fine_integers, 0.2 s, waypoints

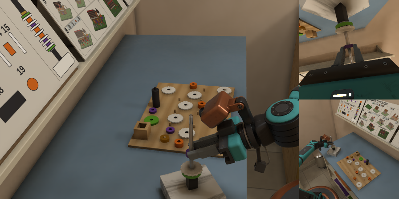R 512 297 982, 92 5 -40, -5 100 0, 26. Camera 423 1002 1564, 22 -83 -52, -97 -22 -7
51184,29663,98229,-517,19815,358,2582

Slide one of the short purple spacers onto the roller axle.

51179,29603,94964,-517,19841,342,2404
